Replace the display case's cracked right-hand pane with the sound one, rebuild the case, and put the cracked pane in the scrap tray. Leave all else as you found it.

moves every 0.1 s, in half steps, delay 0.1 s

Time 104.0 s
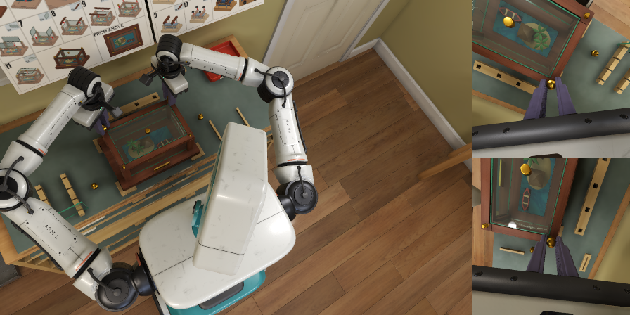C568 R490769394500600500427500569019e563709378 L441769364500600500478500403019e412703295

R500500500498400500500 L500500500500402500500
R500500500500402500500 L500500500500402500500
R500500500500402500500 L500500500500402500500e503486496
R500500500500400500500 L500500500502402500500
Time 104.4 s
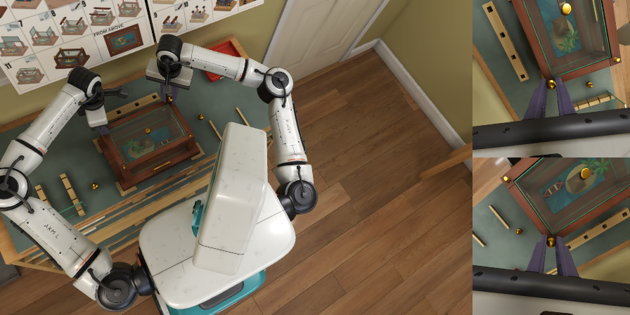C568 R490769394500600500401500510019e563710378 L441769364500600500541500409019e412702295

R500500500500400500500 L500500500500400500500
R500500500500402500500 L500500500500400500500
R500500500500410498500 L500500502500408500500
R500500500500442498500 L500500500500444500500e504488499
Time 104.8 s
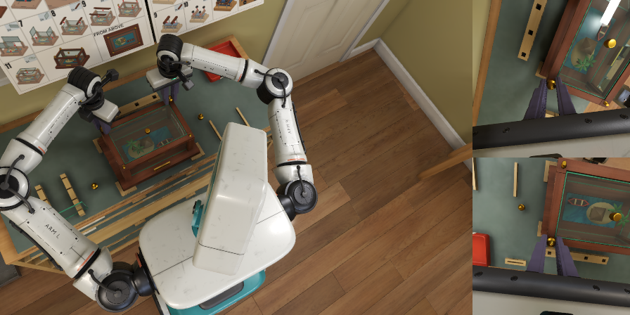C568 R490769394500600500420500440019e563711378 L441769364500600500592500461019e412699294

L500500500500480500500
hold
hold
R500496500 L500496500
R500492500 L500494500
